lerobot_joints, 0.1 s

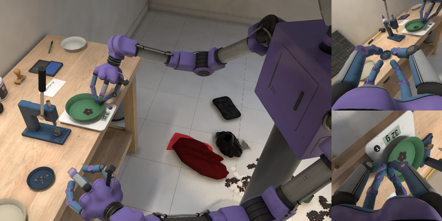R joints 27 33 81 80 -102 42, 707 -439 47, 43 26 -86, 89 -28 36, 5, tips 0 -12 178, 12 0 179, 0 12 179, -11 -1 178. L joints 34 4 76 -134 81 -155, 791 69 190, 49 -84 -23, -77 -54 33, 38, tips 0 29 179, 29 0 179, 0 -29 178, -28 0 179. Camera 681 626 1007, -19 -69 -70, -97 22 4
{"right_j1.pos": 26.9, "right_j2.pos": 32.7, "right_j3.pos": 81.2, "right_j4.pos": 80.0, "right_j5.pos": -102.1, "right_j6.pos": 42.2, "right_grip.pos": 2, "right_thumb_x.pos": 0.0, "right_thumb_y.pos": -12.2, "right_thumb_z.pos": 178.2, "right_index_x.pos": 11.7, "right_index_y.pos": 0.2, "right_index_z.pos": 178.7, "right_middle_x.pos": 0.3, "right_middle_y.pos": 12.1, "right_middle_z.pos": 178.5, "right_ring_x.pos": -11.4, "right_ring_y.pos": -0.5, "right_ring_z.pos": 177.9, "left_j1.pos": 34.1, "left_j2.pos": 4.0, "left_j3.pos": 75.9, "left_j4.pos": -133.8, "left_j5.pos": 81.1, "left_j6.pos": -154.9, "left_grip.pos": 19, "left_thumb_x.pos": 0.0, "left_thumb_y.pos": 28.6, "left_thumb_z.pos": 179.2, "left_index_x.pos": 28.9, "left_index_y.pos": 0.2, "left_index_z.pos": 179.0, "left_middle_x.pos": -0.1, "left_middle_y.pos": -28.6, "left_middle_z.pos": 178.5, "left_ring_x.pos": -28.2, "left_ring_y.pos": 0.0, "left_ring_z.pos": 178.8}

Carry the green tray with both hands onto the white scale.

{"right_j1.pos": 26.9, "right_j2.pos": 32.7, "right_j3.pos": 81.4, "right_j4.pos": 80.0, "right_j5.pos": -102.2, "right_j6.pos": 42.3, "right_grip.pos": 0, "right_thumb_x.pos": 0.0, "right_thumb_y.pos": -13.2, "right_thumb_z.pos": 178.2, "right_index_x.pos": 12.7, "right_index_y.pos": 0.2, "right_index_z.pos": 178.7, "right_middle_x.pos": 0.3, "right_middle_y.pos": 13.1, "right_middle_z.pos": 178.5, "right_ring_x.pos": -12.5, "right_ring_y.pos": -0.5, "right_ring_z.pos": 177.9, "left_j1.pos": 34.1, "left_j2.pos": 4.0, "left_j3.pos": 75.9, "left_j4.pos": -133.8, "left_j5.pos": 81.1, "left_j6.pos": -154.9, "left_grip.pos": 19, "left_thumb_x.pos": 0.0, "left_thumb_y.pos": 28.6, "left_thumb_z.pos": 179.2, "left_index_x.pos": 29.0, "left_index_y.pos": 0.1, "left_index_z.pos": 178.9, "left_middle_x.pos": -0.1, "left_middle_y.pos": -28.7, "left_middle_z.pos": 178.5, "left_ring_x.pos": -28.6, "left_ring_y.pos": 0.1, "left_ring_z.pos": 179.0}
